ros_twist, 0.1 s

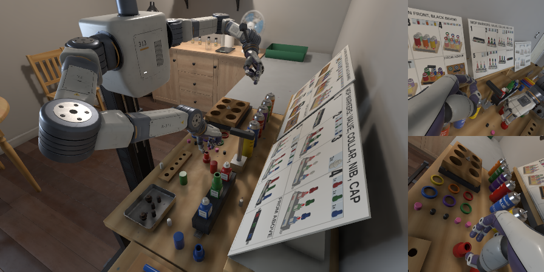R 403 -70 72, 0 0 -100, 28 96 0, 27, tips 15 26 124, 24 67 126, 6 68 125, -10 40 66, -21 39 59. L 456 154 284, -26 -72 -64, -94 34 0, 0, tips 33 -78 95, 28 -110 121, 5 -40 64, -9 -38 59, -22 -37 55. Base. Camera 684 -635 601, -37 71 -60, 89 46 -1

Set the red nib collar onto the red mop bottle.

right_twist: {linear: {x: -0.002, y: -0.001, z: -0.009}, angular: {x: 0.00, y: 0.00, z: 0.00}}
right_gripper: {position: 0.027}
right_thumb: {thumb_x: 0.000, thumb_y: 0.000, thumb_z: 0.000}
right_index: {index_x: 0.000, index_y: 0.010, index_z: 0.000}
right_middle: {middle_x: 0.000, middle_y: 0.000, middle_z: 0.000}
right_ring: {ring_x: 0.000, ring_y: 0.000, ring_z: 0.000}
right_little: {little_x: 0.000, little_y: 0.000, little_z: 0.000}
left_twist: {linear: {x: 0.000, y: 0.000, z: 0.000}, angular: {x: 0.00, y: 0.00, z: 0.00}}
left_gripper: {position: 0.000}
left_thumb: {thumb_x: 0.000, thumb_y: 0.000, thumb_z: 0.000}
left_index: {index_x: 0.000, index_y: 0.000, index_z: 0.000}
left_middle: {middle_x: 0.000, middle_y: 0.000, middle_z: 0.000}
left_ring: {ring_x: 0.000, ring_y: 0.000, ring_z: 0.000}
left_little: {little_x: 0.000, little_y: 0.000, little_z: 0.000}
cmd_vel: {linear: {x: 0.000, y: 0.000}, angular: {z: 0.00}}
